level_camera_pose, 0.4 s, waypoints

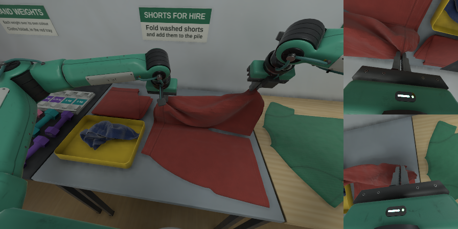R 301 282 442, 7 87 49, 99 -1 -14, 3. L -31 371 492, 6 91 41, -99 0 13, 4. Base. Head 9 43. Camera 1342, 0 69 73, 100 0 0
R575570361507587549599499486003 L492593373506591541401500513004 B500500500 E500500

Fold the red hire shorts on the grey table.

R576570367507587549599500486001 L493593380505591541401500513002 B476500500
